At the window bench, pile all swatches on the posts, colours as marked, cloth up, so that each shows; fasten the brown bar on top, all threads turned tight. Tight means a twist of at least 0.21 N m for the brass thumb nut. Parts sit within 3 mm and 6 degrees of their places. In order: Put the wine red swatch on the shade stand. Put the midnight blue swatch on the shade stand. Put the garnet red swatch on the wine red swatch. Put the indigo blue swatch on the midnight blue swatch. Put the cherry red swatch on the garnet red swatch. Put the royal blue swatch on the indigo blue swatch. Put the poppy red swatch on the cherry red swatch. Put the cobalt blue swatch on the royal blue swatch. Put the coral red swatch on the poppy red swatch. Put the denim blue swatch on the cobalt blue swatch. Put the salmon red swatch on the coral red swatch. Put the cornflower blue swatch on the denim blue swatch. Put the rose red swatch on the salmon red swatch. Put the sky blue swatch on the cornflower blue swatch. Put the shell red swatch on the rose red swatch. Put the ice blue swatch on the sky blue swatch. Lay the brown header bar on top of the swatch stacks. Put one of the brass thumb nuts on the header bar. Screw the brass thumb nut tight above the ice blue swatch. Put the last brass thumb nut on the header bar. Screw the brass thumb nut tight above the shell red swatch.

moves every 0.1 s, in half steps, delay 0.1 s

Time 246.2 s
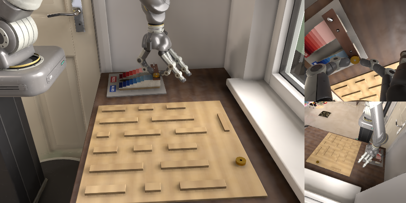C530 R502620510500600499594500465026t500474658i530625657m500523660r470625657e446486460

R500500500500396500500e513518469
R500500500499398502500
R500500500499400502500
R499500502500432500500
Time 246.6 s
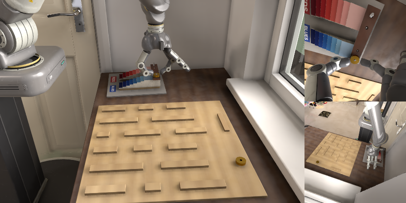C530 R502620510500600499590500543026t500474658i530625657m500523660r470625657e449490454

R500500500500474500500
hold
hold
Rt500502501m500497500
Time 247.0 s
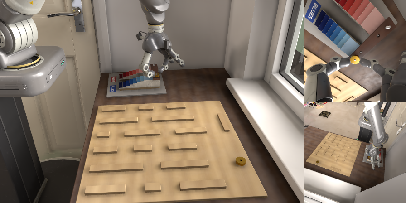C530 R502619510500600499572500569026t500474658i530625657m500523660r470625657e449491452

R500500500500502500500t500505501m500495500
Rt500505500m500495500
R500500500500502500500t500504500m500495500
Rt500502498m500495497
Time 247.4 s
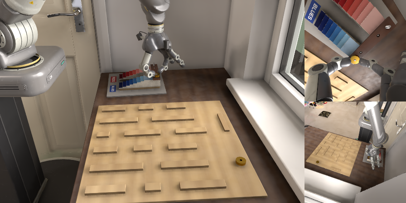C530 R502619510500600499573500568020t500477659i530625657m500520661r470625657e449491452

R500500500500510500500t500508495i500494505m500486492r500497503
R500502500500546500500t500513492i500493506m500478487r500493506e497496505
R500500500500584500500t500515491i500492506m500475485r500492507
R500500500500602500500t500516491i500492506m500474485r500492506
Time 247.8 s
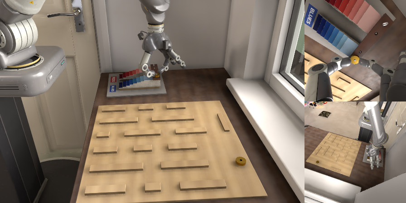C530 R502620510500600499583500556019t500477658i530620661m500520661r470622660e449490453

R501500498500606500500i500492506r500492506
R501500498500608500500i500492505r500492506e488486525
R498500499501608498500i500492505r500492505
R498500499500610500500i500492505
